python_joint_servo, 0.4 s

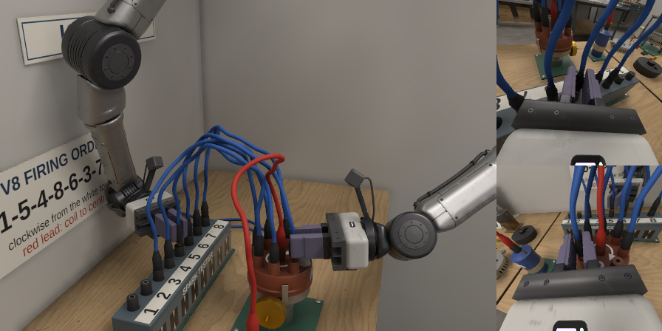R joints -8 19 -113 74 25 32 145, -199 63 180, -19 98 -8, 98 19 0, 14. L joints -38 29 -12 63 90 -100 17, -129 302 137, -52 -85 -8, -85 53 0, 14. Torso joints 682. Base. Camera -857 -17 560, 91 22 -35, 24 -97 0
right.servo_j([-0.132, 0.335, -1.978, 1.288, 0.429, 0.554, 2.529])
right.gripper.move(0.014)
left.servo_j([-0.659, 0.509, -0.209, 1.091, 1.563, -1.751, 0.303])
left.gripper.move(0.014)
torso.move(0.682)
base.move(0.000, 0.000, 0.000)

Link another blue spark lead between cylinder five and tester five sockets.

right.servo_j([-0.128, 0.329, -1.978, 1.247, 0.434, 0.549, 2.536])
right.gripper.move(0.000)
left.servo_j([-0.639, 0.498, -0.212, 1.058, 1.544, -1.724, 0.290])
left.gripper.move(0.000)
torso.move(0.681)
